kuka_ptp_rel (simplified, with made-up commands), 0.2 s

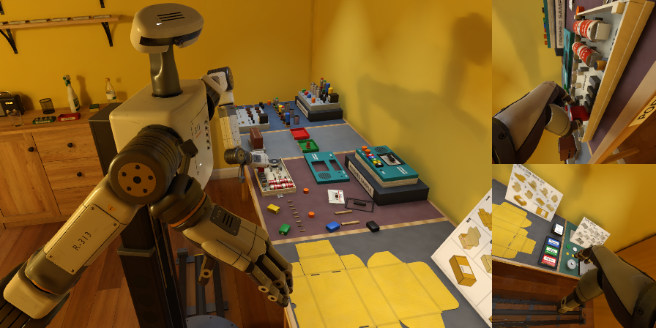R joints -50 71 96 119 93 -98 10, 326 -503 491, 0 0 -100, 100 0 0, 96, tips 15 -12 123, 21 106 124, 4 106 125, -13 107 122, -28 104 102. L joints -44 86 -36 109 -30 -73 99, 206 613 48, -7 74 -67, -99 -16 -7, 14, tips 13 -27 124, 15 -67 125, 6 -45 63, -10 -43 56, -22 -42 51. Torso joints 819. Base. Camera 408 -871 891, -16 86 -48, 99 16 -5

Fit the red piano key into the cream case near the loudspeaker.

R: PTP_REL {A1 0.00, A2 0.03, A3 0.01, A4 0.04, A5 0.00, A6 -0.01, A7 0.05}
L: PTP_REL {A1 0.12, A2 0.01, A3 0.06, A4 -0.13, A5 0.41, A6 0.56, A7 -0.28}
L: GRIP(0.3)
